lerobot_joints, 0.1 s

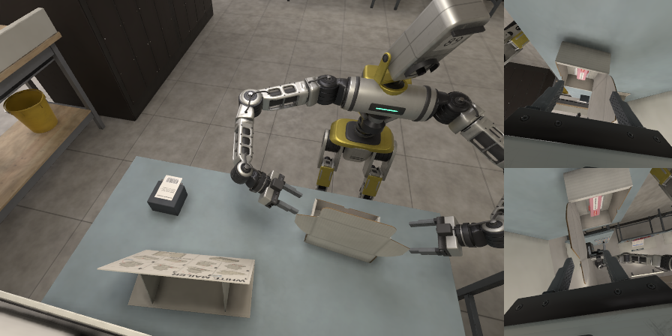R joints 90 65 -99 78 -23 71 -91, 486 -249 232, 5 90 -44, -100 5 0, 55. L joints 71 51 -73 86 -59 70 -69, 481 146 168, -6 -73 -68, 100 -9 0, 86. Torso joints 418. Base. Camera 956 -266 1008, -59 -17 -79, -26 97 -1
{"right_j1.pos": 90.0, "right_j2.pos": 64.7, "right_j3.pos": -99.0, "right_j4.pos": 78.4, "right_j5.pos": -23.0, "right_j6.pos": 71.2, "right_j7.pos": -91.0, "right_grip.pos": 50, "left_j1.pos": 71.0, "left_j2.pos": 50.8, "left_j3.pos": -73.5, "left_j4.pos": 86.3, "left_j5.pos": -59.1, "left_j6.pos": 70.1, "left_j7.pos": -68.7, "left_grip.pos": 78, "t1.pos": 417.7, "forward.pos": 0.0, "left.pos": 0.0, "turn_left.pos": 0.0}

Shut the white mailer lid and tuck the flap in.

{"right_j1.pos": 89.0, "right_j2.pos": 59.5, "right_j3.pos": -98.9, "right_j4.pos": 76.7, "right_j5.pos": -21.7, "right_j6.pos": 66.5, "right_j7.pos": -89.7, "right_grip.pos": 50, "left_j1.pos": 68.0, "left_j2.pos": 43.8, "left_j3.pos": -68.5, "left_j4.pos": 66.9, "left_j5.pos": -49.1, "left_j6.pos": 76.6, "left_j7.pos": -82.5, "left_grip.pos": 78, "t1.pos": 417.9, "forward.pos": 0.0, "left.pos": 0.0, "turn_left.pos": 0.0}
